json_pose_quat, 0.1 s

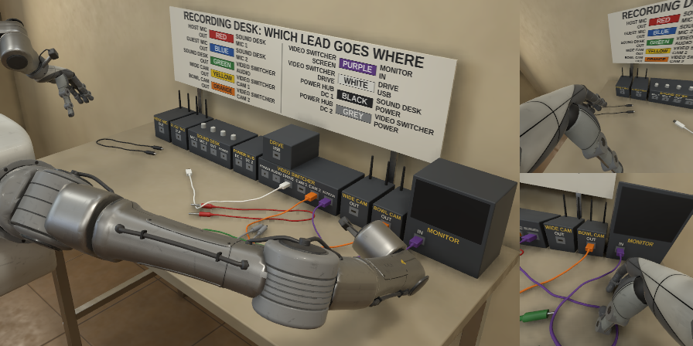R 667 -473 867, 10 41 -91, 97 -23 0, 17, tips 16 27 122, 17 74 124, 7 47 80, -11 44 71. L 501 437 1094, 27 -32 -91, -77 -64 0, 104, tips 9 10 133, 25 -112 135, 6 -113 135, -11 -113 131. Base. Camera -206 -934 1609, 65 61 -45, 68 -73 0
{"right": {"position": [0.667, -0.473, 0.867], "rotation": [0.133, -0.766, -0.606, -0.171], "gripper": 0.017, "thumb": [0.016, 0.027, 0.122], "index": [0.017, 0.074, 0.124], "middle": [0.007, 0.047, 0.080], "ring": [-0.011, 0.044, 0.071]}, "left": {"position": [0.501, 0.437, 1.094], "rotation": [0.091, 0.884, -0.415, 0.197], "gripper": 0.104, "thumb": [0.009, 0.010, 0.133], "index": [0.025, -0.112, 0.135], "middle": [0.006, -0.113, 0.135], "ring": [-0.011, -0.113, 0.131]}, "base": [0.000, 0.000, 0.000]}

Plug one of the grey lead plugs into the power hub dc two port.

{"right": {"position": [0.667, -0.472, 0.877], "gripper": 0.014, "thumb": [0.017, 0.031, 0.122], "index": [0.018, 0.071, 0.123]}}
